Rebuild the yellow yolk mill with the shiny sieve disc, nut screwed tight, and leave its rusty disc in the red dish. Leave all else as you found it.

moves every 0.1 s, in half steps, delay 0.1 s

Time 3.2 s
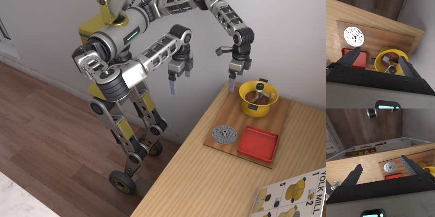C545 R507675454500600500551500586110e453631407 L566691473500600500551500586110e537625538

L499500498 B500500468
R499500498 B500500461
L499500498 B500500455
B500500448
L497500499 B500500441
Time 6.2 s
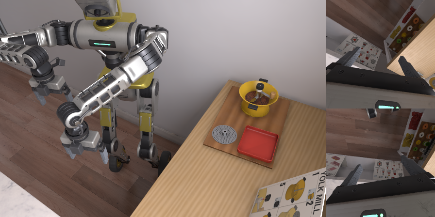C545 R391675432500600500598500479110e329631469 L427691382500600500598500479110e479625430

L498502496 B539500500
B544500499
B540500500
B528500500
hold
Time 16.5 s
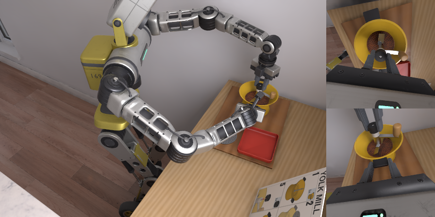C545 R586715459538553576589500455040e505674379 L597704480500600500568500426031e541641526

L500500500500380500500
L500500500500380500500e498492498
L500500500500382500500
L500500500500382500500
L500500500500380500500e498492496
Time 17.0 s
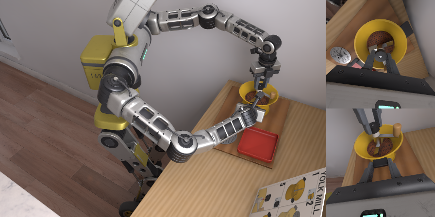C545 R586715459538553576589500455040e505674379 L597704480500600500596500529031e541639525

L500500500500380500500
L500500500500382500500
L500500500500382500500e498492496
L500500500500380500500
L500500500500380500500e498488492
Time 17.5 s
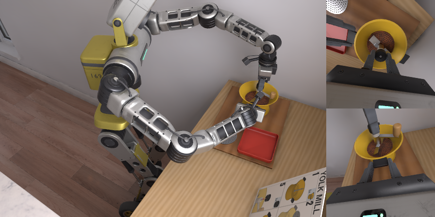C545 R586715459538553576589500455040e505674379 L597704480500600500516500599031e541638524

L500500500500380500500
L500500500500382500500
L500500500500382500500
L500500500500380500500
L500500500500380500500e502506504
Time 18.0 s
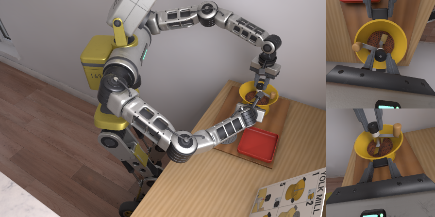C545 R586715459538553576589500455040e505674379 L597704480500600500412500547031e540636523

L500500500500382500500
L500500500500390500500
L500500500500432500500
L500500500500476500500
hold
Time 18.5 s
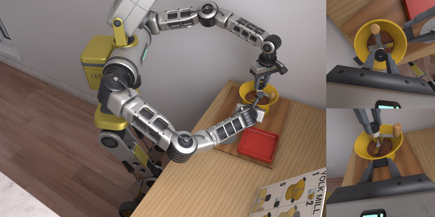C545 R586715459538553576589500455040e505674379 L597704480500600500407500464031e540636523

hold
L500500500500548500511
L500500500500598500500e500502502
L500500500500618500500
L500500500500620500500
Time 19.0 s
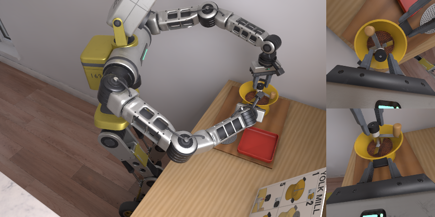C545 R586715459538553576589500455040e505674379 L597704480500600500400500498042e540637524

L500500502500618500500
L500500500500618500500e502504500
L500500500500618500500
L500500500500620500500
L500502500500620500500e502506500
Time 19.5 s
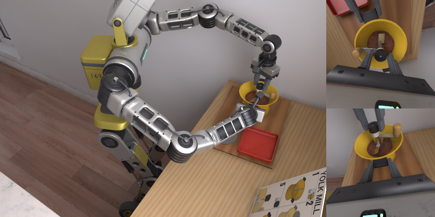C545 R586715459538553576589500455040e505674379 L597704480500600500465500594042e541639525

L500500500500618500500
L500498500500618500500
L500502502500618500500
L500500500500618500500e500504500
L500500500500620500500
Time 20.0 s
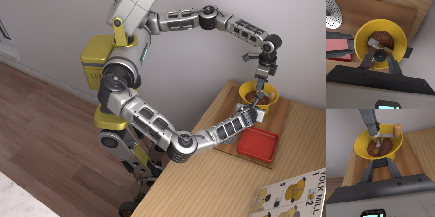C545 R586715459538553576589500455040e505674379 L597704480500600499569501572042e541641526

L500500500500620498500
L500502500500618498500e502502502
L500500500500618500500
L500498498500620500500
L500500500500620500500e500504500
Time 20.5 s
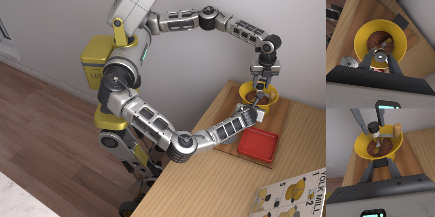C545 R586715459538553576589500455040e505674379 L597704480500600500598500479042e541642526

L500500500500618498500
L500500500500618498500
L500500500500618500500e500500498
L500500500500618500500
L500500500500602500460
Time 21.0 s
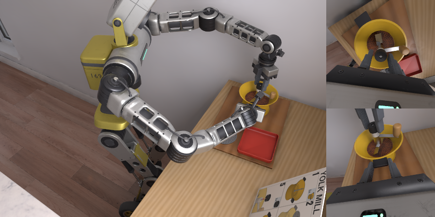C545 R586715459538553576589500455040e505674379 L597704480500600500524500403042e542643526

L500502502500520500460
L502500500500432500460
L500500500500390500500e500492498
L500500500500380500500
L500500500500380500500
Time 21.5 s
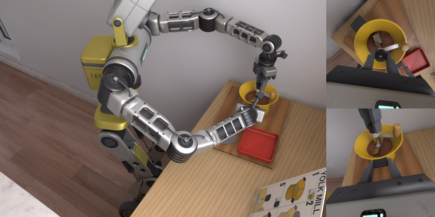C545 R586715459538553576589500455040e505674379 L597704480500600500528500404031e542643526

L500500500500380500500e500494498
L500500500500380500500
L500500500500382500500
L500500502500382500500e500492498
L500500502500380500500
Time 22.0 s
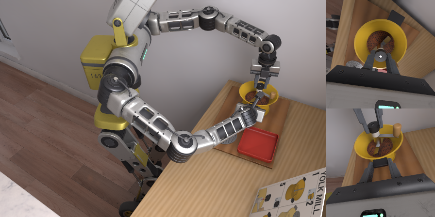C545 R586715459538553576589500455040e505674379 L597704480500600500599500484031e541642526

L500500500500380502500
L500500500500382502500e498494494
L500500500500382500500
L500500500500380500500
L500500500500380500500e498492496
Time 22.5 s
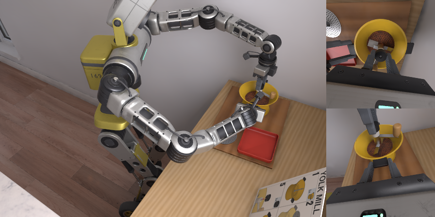C545 R586715459538553576589500455040e505674379 L597704480500600500557500582031e541640525

L500500500500382500500
L500500500500382500500
L500500500500380500500e498492496
L500500500498380500500
L500500500500382500500
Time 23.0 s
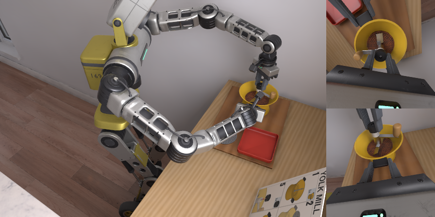C545 R586715459538553576589500455040e505674379 L597704480500600500450500587031e541639524

L500500500500382500500e498494496
L500500500498380500500
L500500500500380500500e498490494
L500500500500390500500
L500500500500432500500
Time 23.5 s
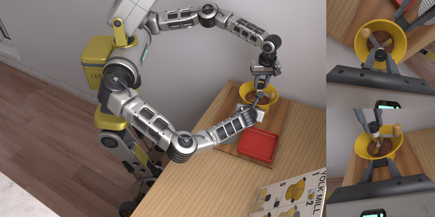C545 R586715459538553576589500455040e505674379 L597704480500600500400500493031e540637523

L500500500500476500500
hold
hold
L500500500500550500512
L500500500500598500500e500502502
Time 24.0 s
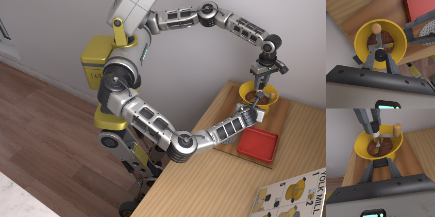C545 R586715459538553576589500455040e505674379 L597704480500600500407500463031e540636523

L500500500500616500500
L500498500500618500500
L500500500500620500500
L500502500500620500500e500504504
L500500500500618500500
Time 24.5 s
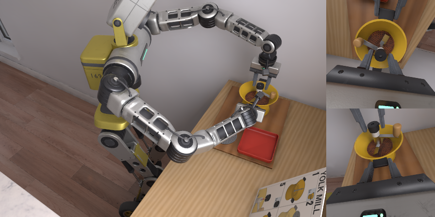C545 R586715459538553576589500455040e505674379 L597704480500600500421500561043e541638524

L500498500500618500500
L500500500500618500500e502506502
L500502500500620500500
L500500500500620500500
L500500500500618500500e500504502
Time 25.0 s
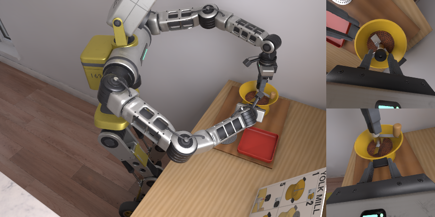C545 R586715459538553576589500455040e505674379 L597704480500600500521500598043e541640525

L500500500500618500500
L500500500500620500500
L500500500502618500500e500504498
L500500500500618500500
L500500498500620500500
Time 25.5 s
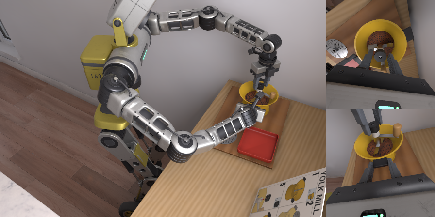C545 R586715459538553576589500455040e505674379 L597704480500600500597500524043e541641526

L500502502500620500500e500504502
L500500500500618500500
L500498500500618498500
L500500500500618500500e498500502
L500502500500618500500
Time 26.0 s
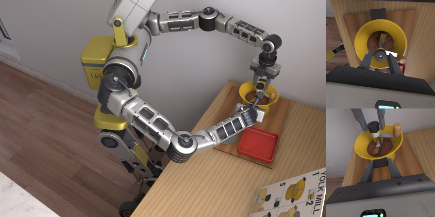C545 R586715459538553576589500455040e505674379 L597703480500600500563500423043e542643526

L502500500500618500500
L500500500500602500460
L500500500500520500460e500496498
L500500500500432500468
L500500500500390500500
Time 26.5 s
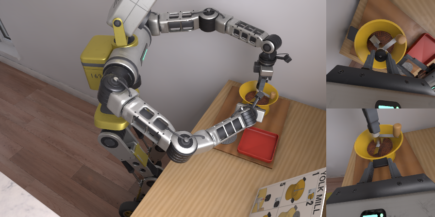C545 R586715459538553576589500455040e505674379 L597704480500600500496500400031e542643526

L500500500500380500500
L500500500500380500500e500492498
L500500500500382500500
L500500500500382500500
L500500500500380500500e500494498
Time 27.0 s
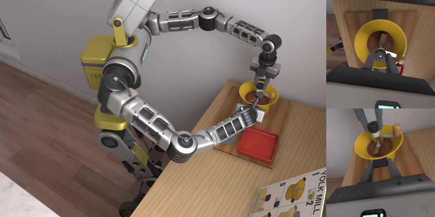C545 R586715459538553576589500455040e505674379 L597704480500600500582500443031e541642526

L500500500500380500500
L500500500500380500500
L500500500500382500500e498490498
L500500500500382500500
L500500500500380500500
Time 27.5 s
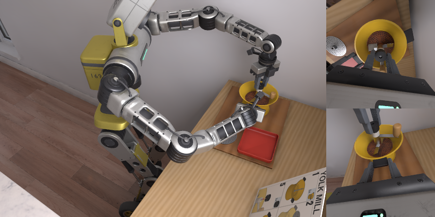C545 R586715459538553576589500455040e505674379 L597704480500600500587500549031e541641526

L500500500500380500500
L500500500500382500500e500492494
L500500500500382500500
L500500500500380500500
L500500500500380500500e498492496
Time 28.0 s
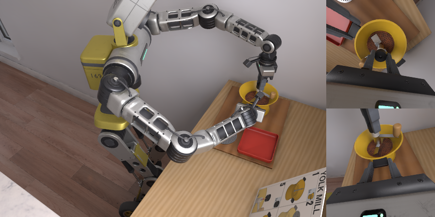C545 R586715459538553576589500455040e505674379 L597703480500600500493500600031e541639525

L500500500500380500500
L500500500500382500500
L500500500500382500500e498492496
L500500500500380500500
L500500500500380500500e496490496
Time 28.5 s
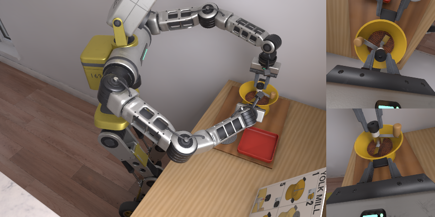C545 R586715459538553576589500455040e505674379 L597703480500600500407500537031e541637524

L500500500500390500500
L500500500500432500500
L500500500500476500500
hold
hold
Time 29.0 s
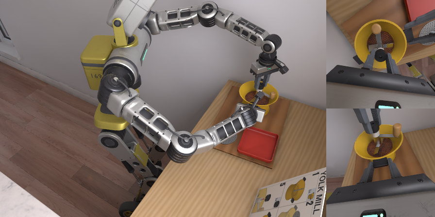C545 R586715459538553576589500455040e505674379 L597703480500600500407500463031e540636523

L500500500500550500511
L500500500500598500500e502504502
L500500502500616500500
L500500500500618500500
L500500500500620500500e502506502
